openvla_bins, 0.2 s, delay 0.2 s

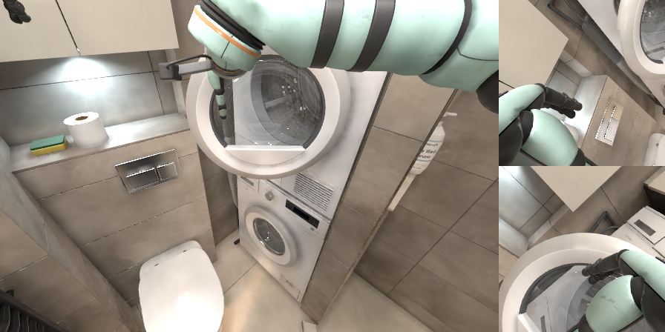R -57 -140 407, -7 49 87, -17 -86 47, 81, tips 13 -10 103, 18 90 104, 3 90 105. L -332 -189 259, 0 80 60, -3 60 -80, 81, tips 13 10 103, 18 -89 104, 3 -89 105. Camera 1547, 0 -80 -60

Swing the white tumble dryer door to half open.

128 128 128 128 128 128 255 128 128 128 128 128 128 128 128 128 128 128 128 128 128 128 255 128 128 128 128 128 128 128 128 128
